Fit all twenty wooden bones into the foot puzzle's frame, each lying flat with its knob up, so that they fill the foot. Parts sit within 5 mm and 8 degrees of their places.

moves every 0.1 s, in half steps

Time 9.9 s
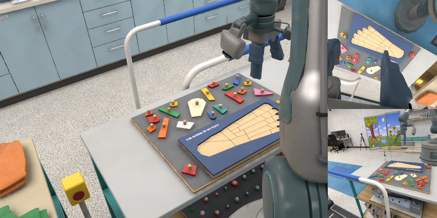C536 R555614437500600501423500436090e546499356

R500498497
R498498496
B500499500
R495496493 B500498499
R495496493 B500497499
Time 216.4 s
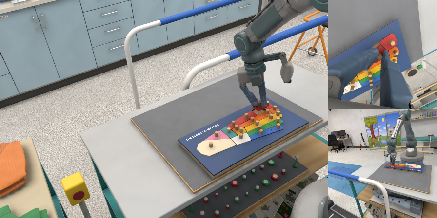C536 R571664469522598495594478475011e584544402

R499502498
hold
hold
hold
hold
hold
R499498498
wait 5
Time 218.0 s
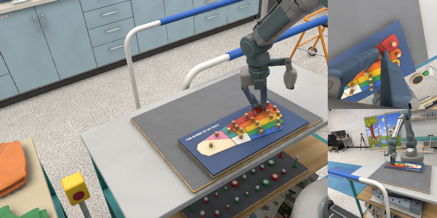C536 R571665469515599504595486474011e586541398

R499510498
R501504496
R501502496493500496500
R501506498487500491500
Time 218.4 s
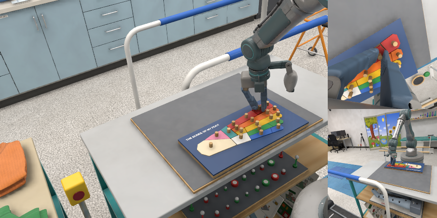C536 R571668469515599504595486474011e586542399

R498508501484500490500
R498506501487500492500
hold
hold
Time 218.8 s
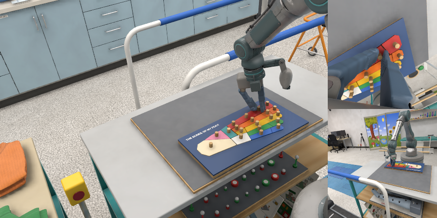C536 R571669469521598495595479475011e583545404

hold
R501498497500502500506
R502498499
R504494499
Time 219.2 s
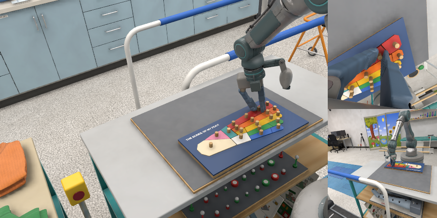C536 R571669469521598495594479475012e583545405

R504488499
R503476497
R501462497
R499442498
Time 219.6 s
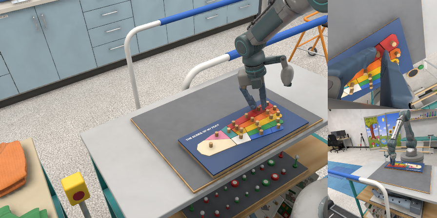C536 R571665469521598495594479474017e584544402

R496422495499500498540
R492404490499500498540
R488394483500500500540
R487396479500500500540
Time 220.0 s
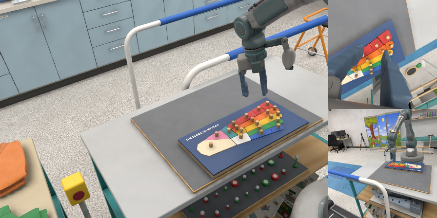C536 R570648468521598495594478475057e587539393

R485408475500500500533
R487428479
R490448482
R494472489
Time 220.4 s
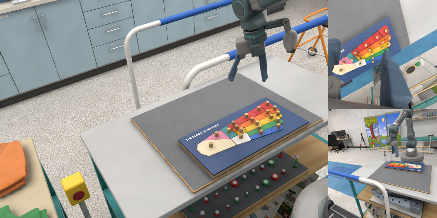C536 R568633464521598495594479475090e589536385

hold
hold
hold
hold
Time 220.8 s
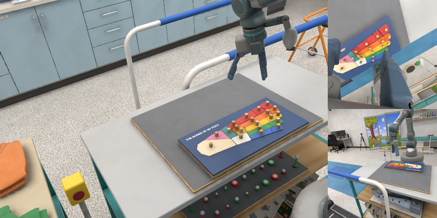C536 R567632463521598495594478475090e589536385

hold
hold
hold
hold
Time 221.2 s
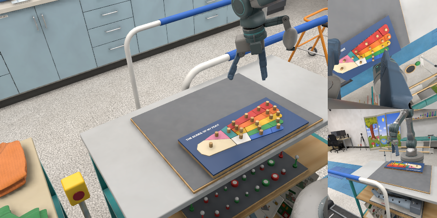C536 R567632463521598495594478475090e589536385

hold
hold
hold
hold
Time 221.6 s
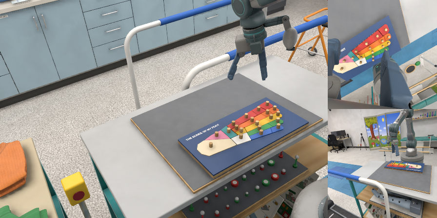C536 R567632463521598495594478475090e589536385

done
